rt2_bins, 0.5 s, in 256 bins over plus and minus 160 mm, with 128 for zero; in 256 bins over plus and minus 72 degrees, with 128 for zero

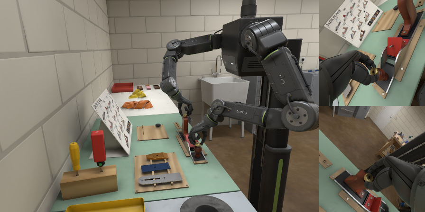R 320 -118 990, 0 0 -100, -96 -29 0, 22, tips 12 22 104, 20 57 106, 6 57 106, -8 34 56, -18 33 50. L 280 123 927, 0 1 -100, -95 31 0, 19, tips 13 -25 104, 20 -55 106, 5 -57 105, -8 -34 53, -17 -33 48. Base. Camera 420 1017 1357, 4 -96 -27, -100 -3 -3

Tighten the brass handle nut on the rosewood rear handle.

0 128 127 127 128 128 48 244 129 137 125 128 122 126 127 125 126 128 128 127 129 128 127 129 129 127 128 128 40 245 128 127 128 128 127 128 128 128 128 128 128 126 128 128 126 128 128 128
